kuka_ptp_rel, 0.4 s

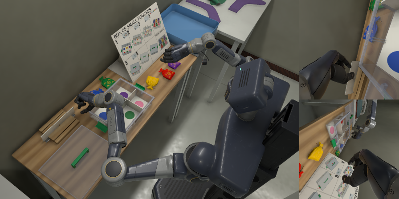R joints 80 78 -61 113 98 -59 -76, 499 -259 193, 82 -7 -57, 8 100 0, 25, tips 15 19 124, 15 74 125, 6 44 74, -10 40 66, -22 39 60. L joints 34 85 -82 81 35 -69 19, 675 208 89, 33 51 -80, -91 41 -12, 6, tips 15 -32 124, 15 -62 125, 6 -44 74, -10 -40 66, -21 -39 60. Torso joints 421. Base. Camera 97 636 1086, 28 -54 -79, -83 -55 9

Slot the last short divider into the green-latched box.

R: GRIP(24.3)
L: PTP_REL {A1 -6.28, A2 0.13, A3 -0.23, A4 -15.12, A5 -5.57, A6 -4.06, A7 5.52}
